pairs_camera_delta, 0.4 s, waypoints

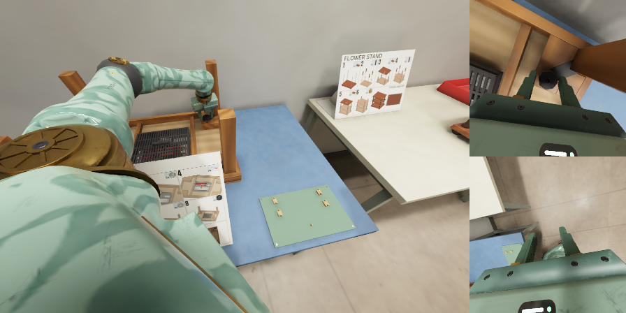R 582 182 93, 18 55 81, 22 78 -58, 45. L -144 -201 789, -10 43 90, 92 -31 25, 45. Base. Head 48 50. Camera 545, 0 -64 -77

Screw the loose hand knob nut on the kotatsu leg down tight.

R: position x=+0 y=+0 z=+0 | L: position x=+0 y=+0 z=-1 rotation rx=+0.0 ry=+10.9 rz=+13.0 grip=-45 | base forward=+0 left=+0 turn_left=+0.0
